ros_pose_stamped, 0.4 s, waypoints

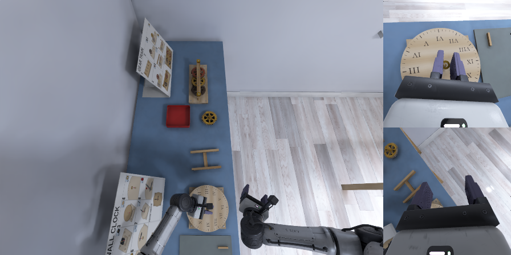R 205 -266 234, 66 -38 -64, -50 -87 0, 71. L 136 -84 91, -20 -76 -61, -97 26 0, 18. Base. Head 0 69. Camera 216 0 984, 36 0 -93, 0 -100 0
right_pose: {position: {x: 0.2048, y: -0.2664, z: 0.2337}, orientation: {x: 0.876, y: -0.234, z: 0.408, w: 0.109}}
right_gripper: {position: 0.0708}
left_pose: {position: {x: 0.1358, y: -0.0842, z: 0.0908}, orientation: {x: 0.547, y: -0.713, z: 0.267, w: 0.348}}
left_gripper: {position: 0.0177}
base: {forward: 0.0000, left: 0.0000, turn_left: 0.000}
head: {pan: 0.001, tilt: 1.202}

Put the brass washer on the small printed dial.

right_pose: {position: {x: 0.2047, y: -0.2662, z: 0.2336}, orientation: {x: 0.877, y: -0.233, z: 0.407, w: 0.108}}
left_pose: {position: {x: 0.1356, y: -0.0841, z: 0.0740}, orientation: {x: 0.547, y: -0.713, z: 0.267, w: 0.347}}
left_gripper: {position: 0.0139}
base: {forward: -0.0002, left: 0.0000, turn_left: 0.000}
